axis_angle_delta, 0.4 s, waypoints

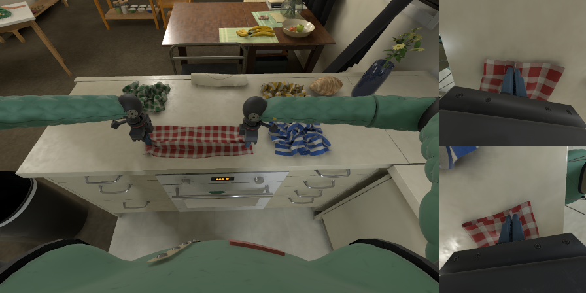R 596 -124 933, 0 0 -100, -100 3 0, 2. L 609 321 931, 0 -1 -100, 100 -3 0, 3. Base. Head 0 55. Camera 129 1 1583, 57 0 -82, 0 -100 0

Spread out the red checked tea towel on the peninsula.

right position: 0.8 0.0 0.1; rotation: -0.85 -0.51 -0.17 0.1; gripper: 0.0
left position: 0.0 0.0 -0.1; rotation: 0.59 -0.81 -0.01 0.1; gripper: 0.0
